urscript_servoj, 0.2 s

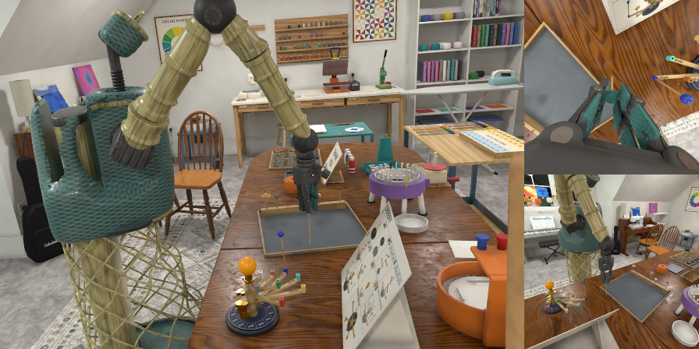R joints 148 22 -7 120 -31 -28 78, 612 -385 983, 1 1 -100, -92 -38 -1, 18. Torso joints 678. Base. Camera 132 -1646 1560, 24 92 -32, 96 -27 -8
servoj([2.5901, 0.3776, -0.1155, 2.0957, -0.5421, -0.4874, 1.3628])
rq_move(215)
set_torso([0.678])
set_base([0.000, 0.000, 0.0000])

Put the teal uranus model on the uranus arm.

servoj([2.6416, 0.4320, -0.1987, 2.1226, -0.5947, -0.4905, 1.3210])
rq_move(255)
